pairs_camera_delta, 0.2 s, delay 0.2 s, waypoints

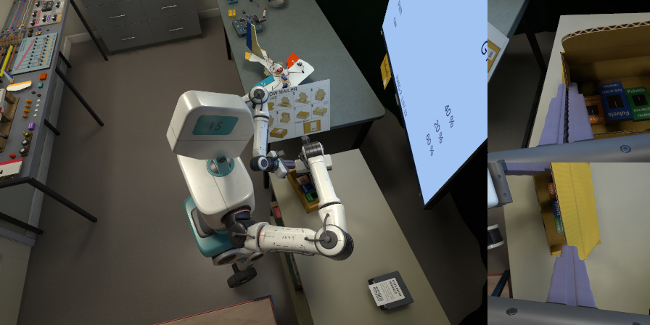R 290 64 1141, 24 38 89, 97 -17 -19, 0. L 262 12 1339, 77 2 64, 40 77 -50, 2. Base. Camera 1303, -7 -51 -86

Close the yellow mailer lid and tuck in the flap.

R: position x=+16 y=-11 z=+23 rotation rx=-7.2 ry=-8.4 rz=-12.9 | L: position x=+1 y=+1 z=+0 rotation rx=-0.2 ry=-0.3 rz=+0.1 grip=-2 | base forward=+0 left=+0 turn_left=+0.0
